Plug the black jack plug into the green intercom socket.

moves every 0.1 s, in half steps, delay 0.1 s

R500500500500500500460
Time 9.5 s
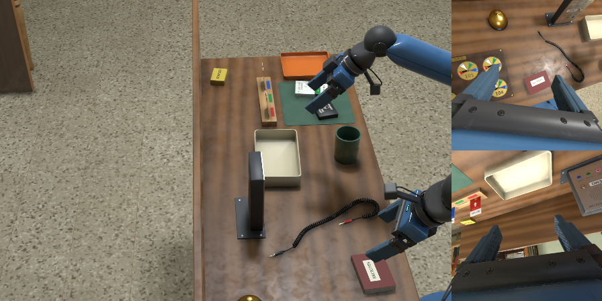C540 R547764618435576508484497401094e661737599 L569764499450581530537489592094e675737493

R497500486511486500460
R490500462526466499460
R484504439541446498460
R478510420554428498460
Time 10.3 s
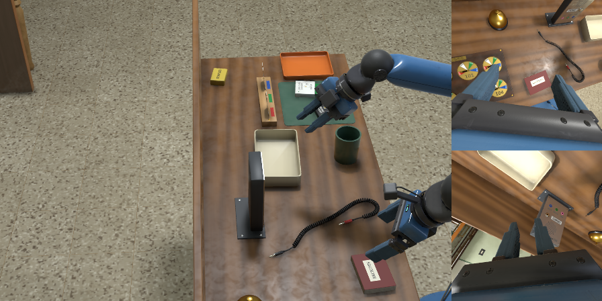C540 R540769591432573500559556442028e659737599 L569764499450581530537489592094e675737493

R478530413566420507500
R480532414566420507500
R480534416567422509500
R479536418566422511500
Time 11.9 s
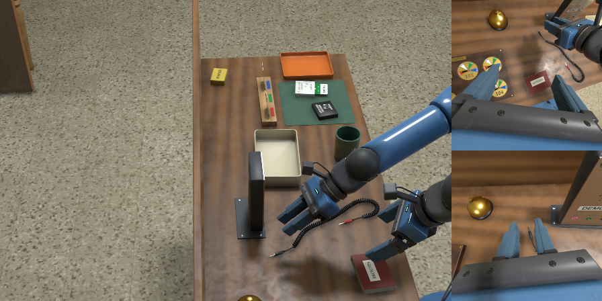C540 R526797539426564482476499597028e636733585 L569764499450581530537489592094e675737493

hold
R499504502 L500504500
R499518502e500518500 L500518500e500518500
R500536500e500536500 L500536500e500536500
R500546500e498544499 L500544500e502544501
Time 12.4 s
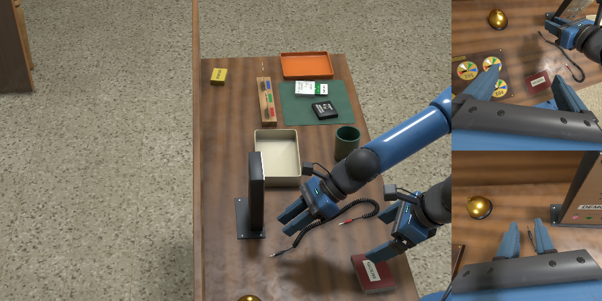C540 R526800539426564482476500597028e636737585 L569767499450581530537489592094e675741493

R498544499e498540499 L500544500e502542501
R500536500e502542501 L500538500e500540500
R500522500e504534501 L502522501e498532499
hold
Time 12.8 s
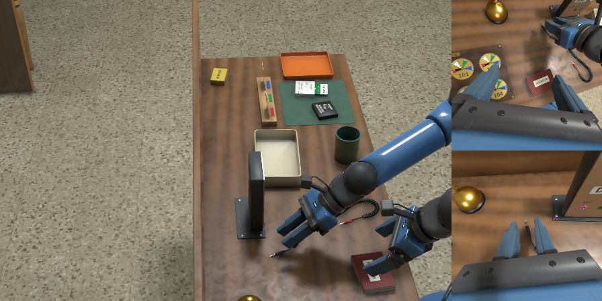C540 R525809539426564482476500597028e636745586 L569776499450581530537489592094e675750493

hold
L500500500
hold
hold
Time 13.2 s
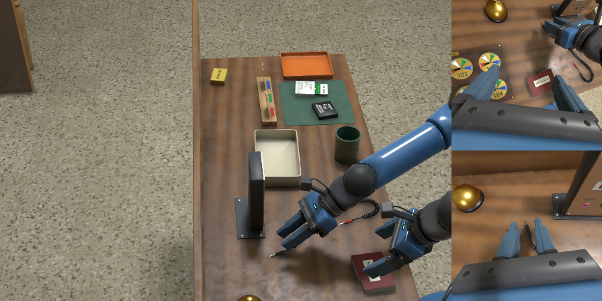C540 R526809539426564482476500597028e636745586 L569776499450581530537489592094e675750493

R497512497500498500500
R495524496500496500500
R492528497
R492524497498498499500
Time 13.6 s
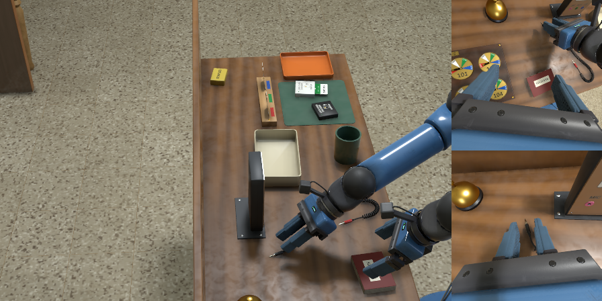C540 R525813538426564481474500597028e633744584 L569776499450581530537489592094e675750493

R494518498
R496512499
R498508499
R498506499
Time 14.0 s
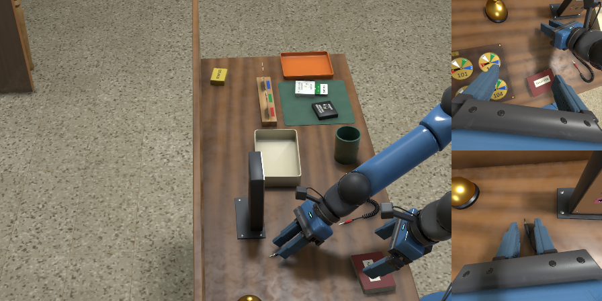C540 R523817538426564480474501597028e630743583 L569777499450581530537489592094e675750493

hold
R498502499
hold
R500502500
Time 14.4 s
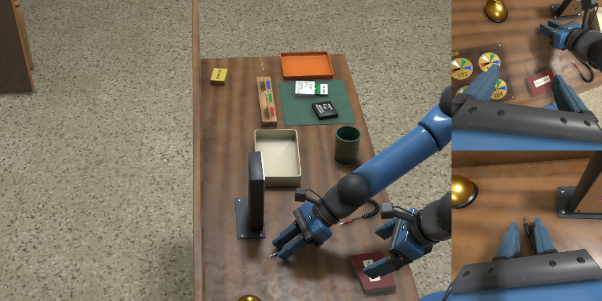C540 R523817538426564480474501597028e629743583 L569776499450581530537489592094e675750493

R500504500
hold
hold
hold
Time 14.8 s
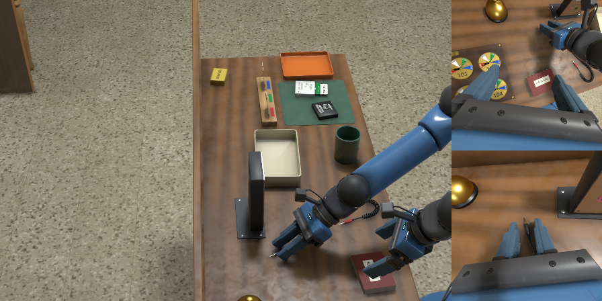C540 R523817538426564480474500597028e629743583 L569776499450581530537489592094e675750493

R500506500500500500471
hold
hold
hold
hold
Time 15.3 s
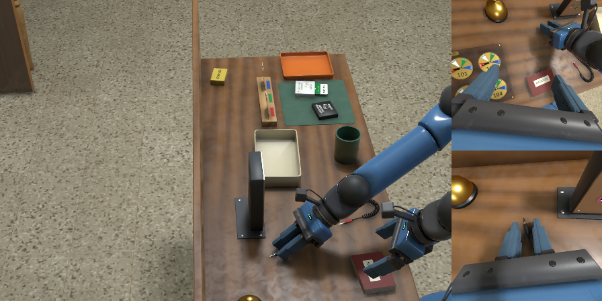C540 R523817538426564480474500597010e629742582 L570776499450581530537489592094e675750493

hold
hold
hold
hold
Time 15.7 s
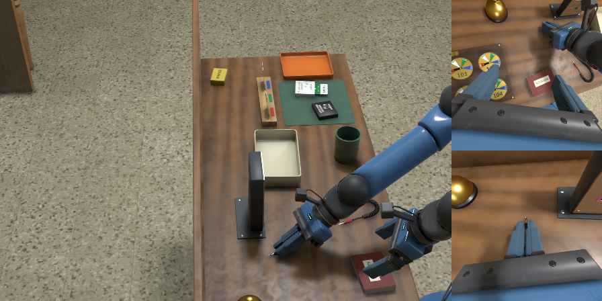C540 R523817538426564480474500597006e629743583 L569776499450581530537489592094e675750493

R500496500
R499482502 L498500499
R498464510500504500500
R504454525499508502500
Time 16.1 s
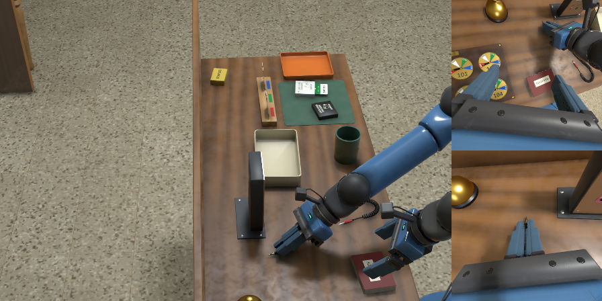C540 R523815538426564480474500597006e632744584 L569777499450581530537489592094e675750492

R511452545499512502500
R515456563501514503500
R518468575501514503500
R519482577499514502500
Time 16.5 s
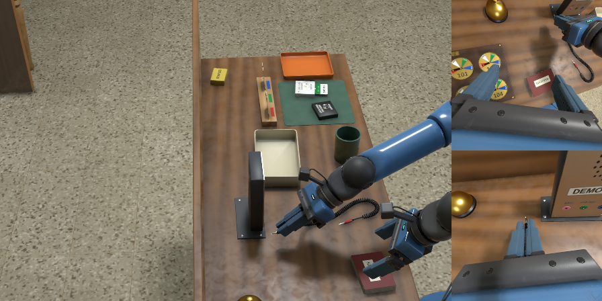C540 R526805549424563487483500599006e641747590 L569776499450581530537489592094e675750493

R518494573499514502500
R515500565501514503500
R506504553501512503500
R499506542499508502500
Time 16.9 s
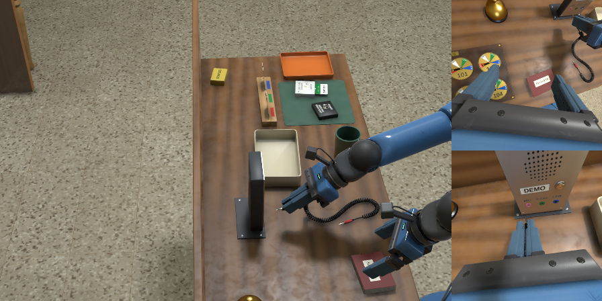C540 R529804564422562494493500600006e648749595 L569776499450581530537489592094e675750493

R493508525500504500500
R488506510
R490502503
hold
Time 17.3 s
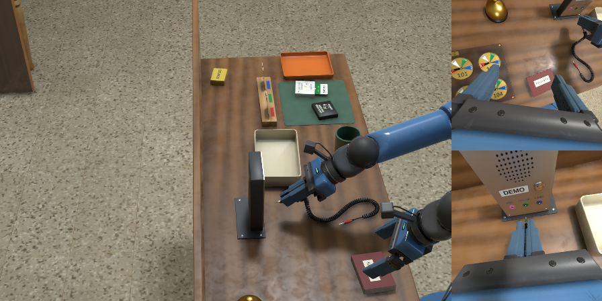C540 R527805569422562496495500600006e647749595 L569776499450581530537489592094e675750493

hold
hold
hold
R493500502
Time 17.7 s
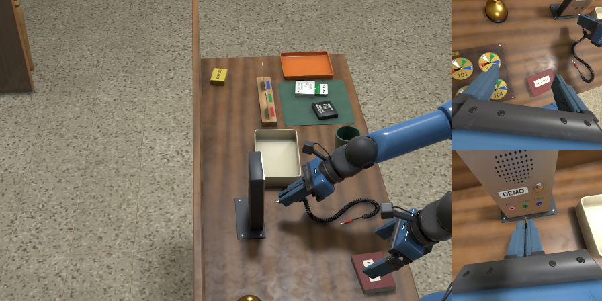C540 R527805569422562496496500600006e647749595 L569776499450581530537489592094e675750493

R485500501
R481498499
R481498499500502500500
R485500501
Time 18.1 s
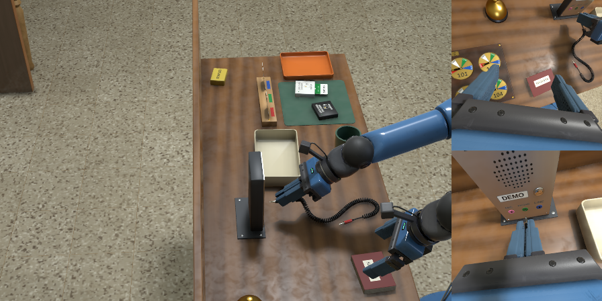C540 R524805569422562496496500600006e643748594 L569776499450581530537489592094e675750493

R489498500
R492498499
R494498500
R494500500
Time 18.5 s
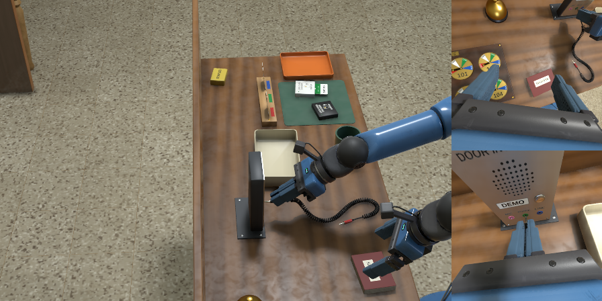C540 R521805569422562497496500600006e641748593 L569776499450581530537489592094e675750493

R494500500
R492498499
R490498498
hold
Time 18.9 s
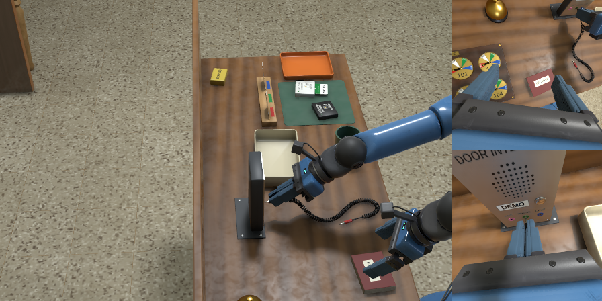C540 R521806569422563497497500600006e640747593 L570776499450581530537489592094e675750493

R489498500
hold
hold
R496498499
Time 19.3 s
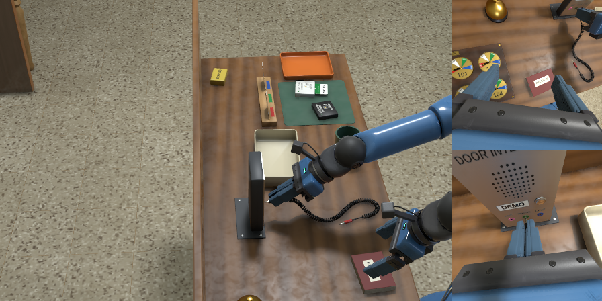C540 R521806569422563497496500600006e640747593 L570776499450581530537489592094e675750493

R501498498
R504502499
R504504499
R504502499
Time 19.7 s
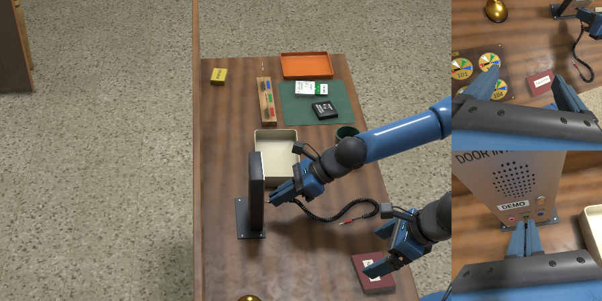C540 R521806569422562497496500600006e641748593 L569777499450581530537489592094e675750492

R503500499
R498502499
R496502501
R494500500
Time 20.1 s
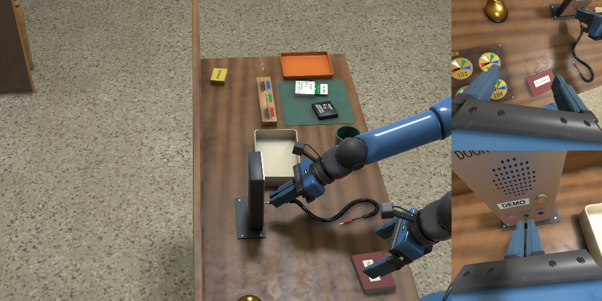C540 R521806569422562497496500600006e640747593 L569776499450581530537489592094e675750493

R494498500
R494498500
R492498499
hold
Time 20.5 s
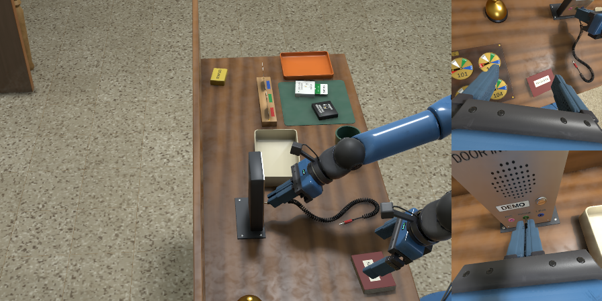C540 R520806569422563497497500600006e639747593 L569776499450581530537489592094e675750493

hold
hold
R490498498
R484498498
R479496499
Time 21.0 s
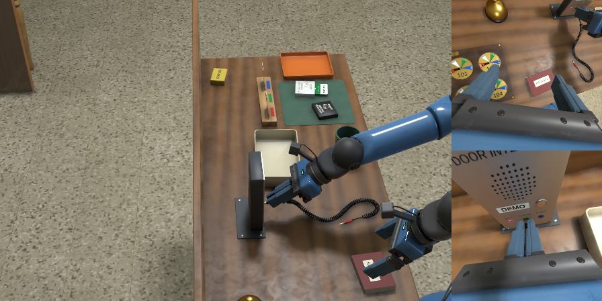C540 R519806569422563497497500600006e638747592 L569776499450581530537489592094e675750493

R479496499
R477496498
R473496499
hold
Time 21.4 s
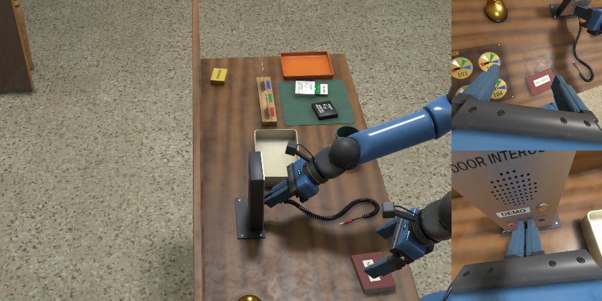C540 R517806569423564497497500600006e636746592 L570776499449581530537489592094e675750493

hold
R487496500
R492496499
R494496498
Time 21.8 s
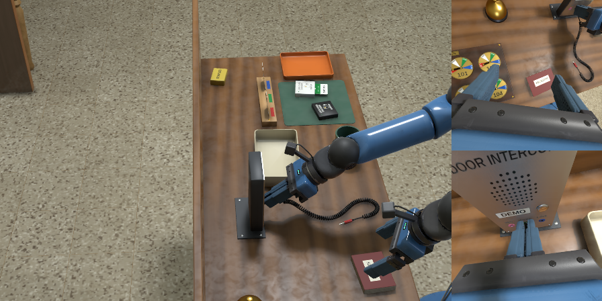C540 R517806569423563497497500600006e636746592 L569776499450581530537489592094e675750493

hold
hold
R496498499
R500500500
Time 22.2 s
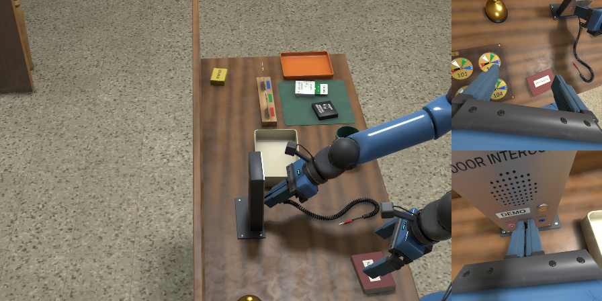C540 R517806569422563497497500600006e636746592 L569776499450581530537489592094e675750493

R502500501
R504500501
hold
hold
R502500501
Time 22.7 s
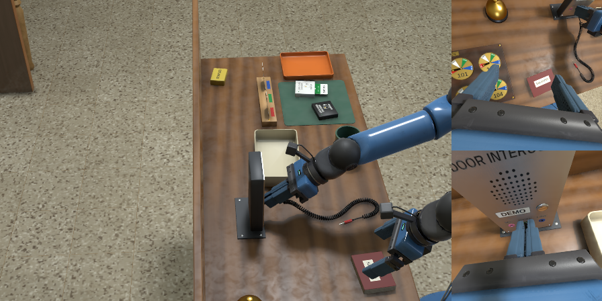C540 R517806569422562497496500600006e637746592 L569777499450581530537489592094e675750492

R500500500500500500524
hold
hold
hold
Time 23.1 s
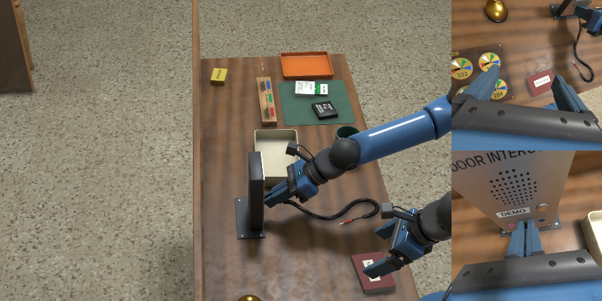C540 R517806569422562497496500600006e637746592 L569776499450581530537489592094e675750493

hold
hold
R502498501500500500514
R506486500
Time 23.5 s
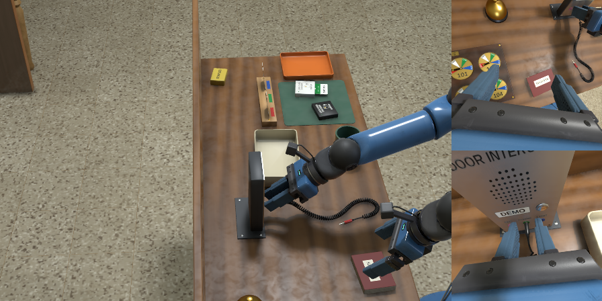C540 R517806569422562497496500600037e637746592 L569776499450581530537489592094e675750493

R513472500
R523456500
R536448500
R542444501
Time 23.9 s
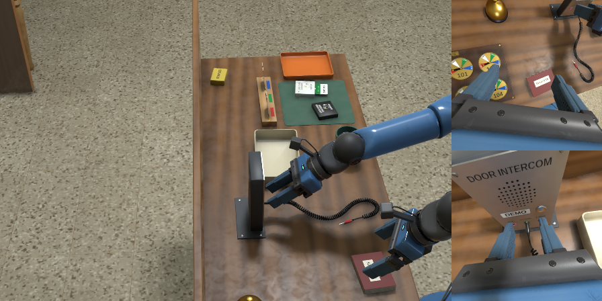C540 R521799569422562497496500600044e644748594 L569777499450581530537489592094e675750493

R544448501
R535462502
R525476503
R513488500
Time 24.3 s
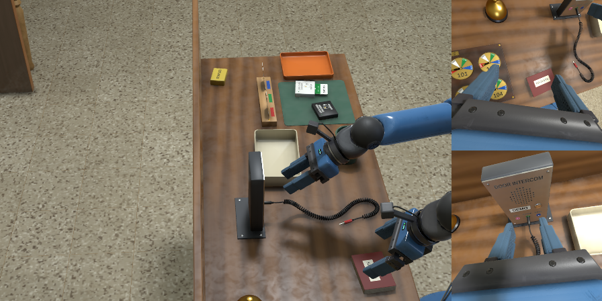C540 R530789570422562497496500600044e652750596 L569776499450581530537489592094e675750493

R504496499
hold
hold
hold
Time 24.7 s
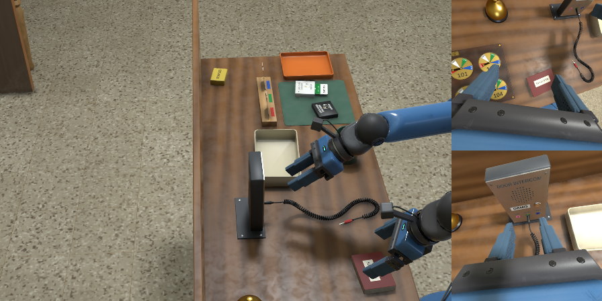C540 R531789570422562497496500600044e653750597 L569776499450581530537489592094e675750493

hold
hold
hold
hold
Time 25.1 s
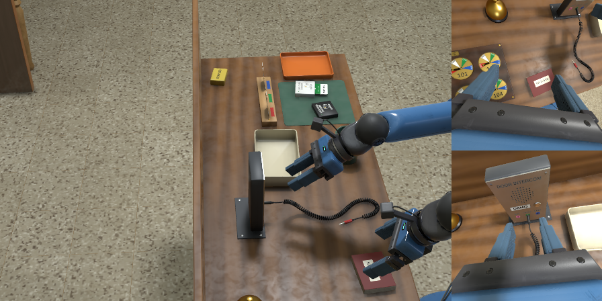C540 R531789570422562497496500600044e653750597 L569776499450581530537489592094e675750493

hold
hold
hold
hold
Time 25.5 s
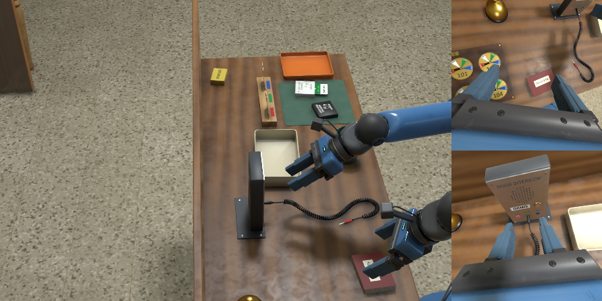C540 R531789570422562497496500600044e653750597 L569776499450581530537489592094e675750493

done
